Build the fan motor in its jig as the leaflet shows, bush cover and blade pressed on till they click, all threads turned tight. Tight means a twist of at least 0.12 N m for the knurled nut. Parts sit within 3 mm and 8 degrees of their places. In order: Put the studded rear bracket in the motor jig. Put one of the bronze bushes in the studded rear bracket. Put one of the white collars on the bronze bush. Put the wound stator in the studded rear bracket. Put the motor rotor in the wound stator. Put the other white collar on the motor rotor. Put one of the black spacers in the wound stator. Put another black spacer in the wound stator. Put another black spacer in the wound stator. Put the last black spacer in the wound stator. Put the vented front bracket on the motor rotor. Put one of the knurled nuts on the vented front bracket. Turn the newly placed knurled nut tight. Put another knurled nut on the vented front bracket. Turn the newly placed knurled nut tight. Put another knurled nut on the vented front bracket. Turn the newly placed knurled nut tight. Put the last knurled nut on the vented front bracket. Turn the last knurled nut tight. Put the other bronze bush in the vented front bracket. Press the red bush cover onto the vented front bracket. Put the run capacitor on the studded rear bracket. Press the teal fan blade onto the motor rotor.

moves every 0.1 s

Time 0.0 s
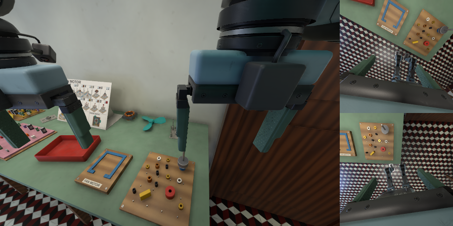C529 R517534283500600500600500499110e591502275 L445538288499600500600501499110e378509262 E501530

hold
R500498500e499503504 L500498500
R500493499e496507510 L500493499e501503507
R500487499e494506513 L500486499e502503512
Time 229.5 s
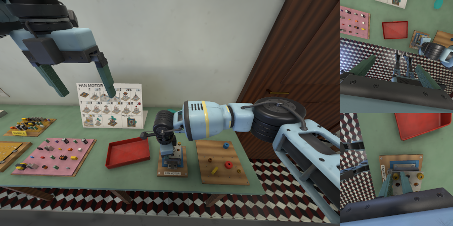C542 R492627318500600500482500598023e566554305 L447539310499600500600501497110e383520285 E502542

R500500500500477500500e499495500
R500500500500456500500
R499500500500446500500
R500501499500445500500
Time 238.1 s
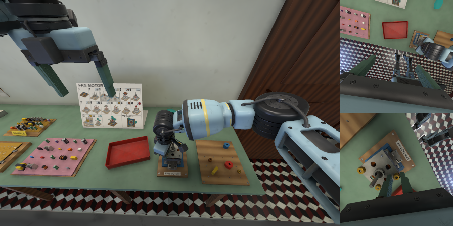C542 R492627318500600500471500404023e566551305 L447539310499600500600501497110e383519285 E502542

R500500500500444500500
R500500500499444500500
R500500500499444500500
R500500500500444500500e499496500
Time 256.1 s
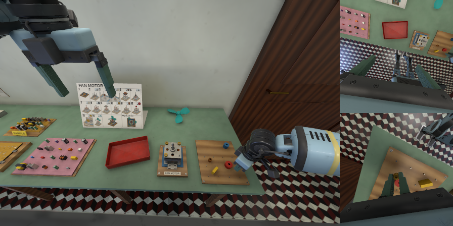C542 R576639309500600500426500433014e632553264 L447539310499600500600501497110e383520285 E502542

R468477505499453500500e486488523
R467481505500451500500e484488524
R467483504500451500500e482490524
R467485504499451500500e481491524
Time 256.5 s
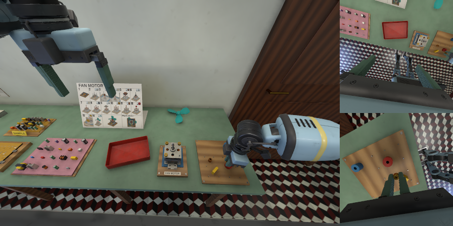C542 R562630311501600500491500400014e626548274 L447539310499600500600501497110e383520285 E502542

R467487504499451501500e480492523
R466487505500451501500e478492522
R467488505500452500500e477493522
R467489505500451500500e476493521
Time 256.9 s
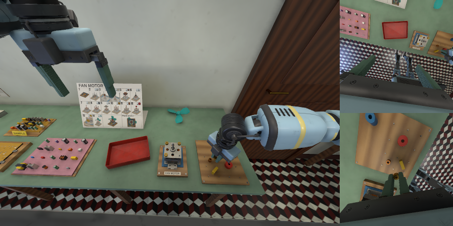C542 R547625313500600500561500421014e616544284 L447539310499600500600501497110e383519285 E502542

R467491504499451500500e475494520
R467489505500451501500e475493518
R467492504499451501500e473495518
R467493504500451500500
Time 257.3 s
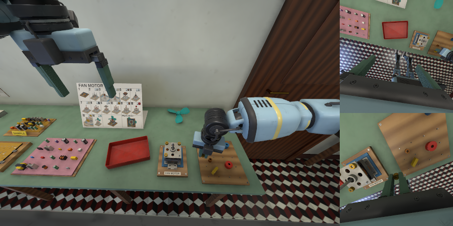C542 R532621314500600500599500484014e604542293 L447539310499600500600501497110e383520285 E502542

R467493505500451500500
R466494504500451500500
R467497504500451500500
R467500504500451500500e470500512
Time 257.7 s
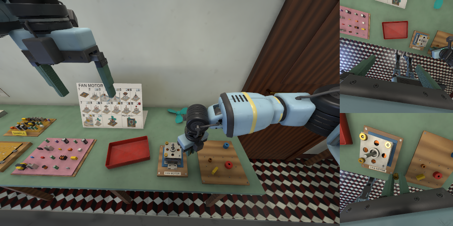C542 R517619316500600500583500555014e591542299 L447539310499600500600501497110e383520285 E502542

R469503504500453500500e470502510
R477507503500465500500e477505507
R485511502500478501500
R494509501500489501500
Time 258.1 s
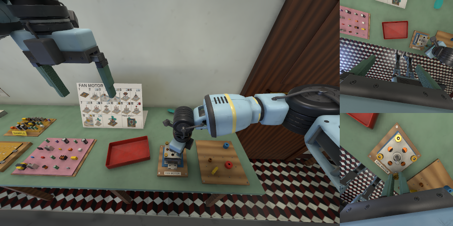C542 R508622317500600500549500587014e581544303 L447540310499600500600501497110e384520285 E502542

R499504500
R500501500500500500500
hold
hold
hold
